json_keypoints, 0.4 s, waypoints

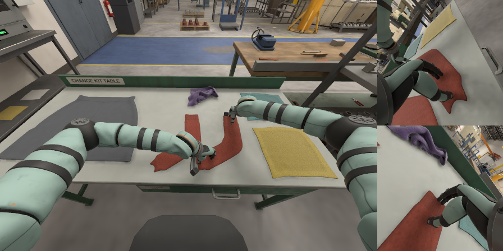R 644 -245 225, 0 0 -100, 99 -12 0, 46, tips 13 10 105, 18 68 105, 4 69 105. L 392 -76 225, 0 0 -100, -46 89 0, 45, tips 13 -11 105, 18 -68 105, 4 -69 105. Base. Head 0 42. Camera 143 -1 749, 65 0 -76, 0 -100 0
{"right": {"points": [644.2, -244.9, 345.4, 611.8, -240.9, 225.4, 676.9, -249.0, 225.4], "thumb": [12.8, 10.3, 104.6], "index": [17.7, 68.4, 105.0], "middle": [3.6, 68.7, 105.1]}, "left": {"points": [392.4, -75.9, 345.4, 377.6, -46.9, 225.4, 407.4, -104.8, 225.4], "thumb": [12.7, -10.7, 104.7], "index": [17.6, -67.9, 105.4], "middle": [3.6, -68.8, 105.3]}, "base": [0.0, 0.0, 0.000], "head": [0.001, 0.731]}

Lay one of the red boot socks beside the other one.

{"right": {"points": [643.1, -244.5, 338.3, 610.7, -240.4, 218.3, 675.8, -248.6, 218.4], "thumb": [12.9, 9.8, 104.6], "index": [17.6, 68.6, 105.0], "middle": [3.6, 68.8, 105.1]}, "left": {"points": [392.3, -76.1, 339.0, 377.5, -46.8, 219.0, 407.5, -105.3, 219.1], "thumb": [12.9, -10.9, 104.7], "index": [17.7, -68.1, 105.4], "middle": [3.6, -69.4, 105.2]}, "base": [0.0, -0.1, 0.000], "head": [-0.002, 0.731]}
